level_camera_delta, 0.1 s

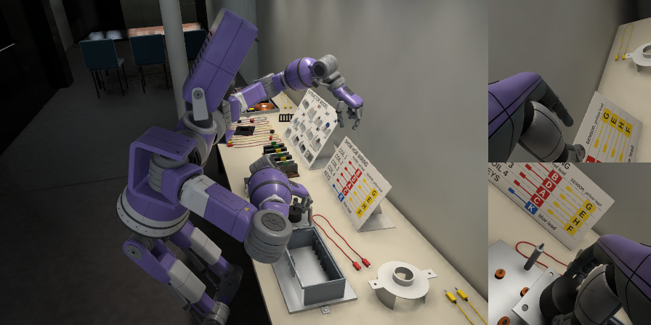R 124 730 941, 0 100 0, 96 0 27, 47, tips 14 16 124, 24 77 126, 7 78 125, -10 43 56. L 340 522 1150, 0 100 -1, -82 1 57, 16, tips 15 -25 124, 15 -69 125, 7 -43 74, -10 -40 66. Base. Camera 883, -3 49 87, 100 6 0

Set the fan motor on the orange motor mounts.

R492520549501494499485t501518496i499490499m500493498r500499501 L520484510501484501499t500500500i500500500m500499500r500500500 B500500500
